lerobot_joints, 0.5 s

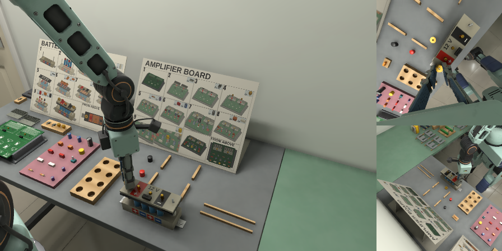R joints -51 26 -33 133 30 29 14, 354 127 107, 0 1 -100, -36 -93 -1, 20. Torso joints 393. Base. Camera 81 -350 675, 58 55 -59, 70 -72 2
{"j1.pos": -50.7, "j2.pos": 25.6, "j3.pos": -33.0, "j4.pos": 132.6, "j5.pos": 30.2, "j6.pos": 28.8, "j7.pos": 14.5, "grip.pos": 14, "t1.pos": 393.2, "forward.pos": 0.0, "left.pos": 0.0, "turn_left.pos": 0.0}

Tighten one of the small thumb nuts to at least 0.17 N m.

{"j1.pos": -65.0, "j2.pos": 31.1, "j3.pos": -49.2, "j4.pos": 133.1, "j5.pos": 44.8, "j6.pos": 33.6, "j7.pos": 66.1, "grip.pos": 7, "t1.pos": 393.4, "forward.pos": 0.0, "left.pos": 0.0, "turn_left.pos": 0.0}
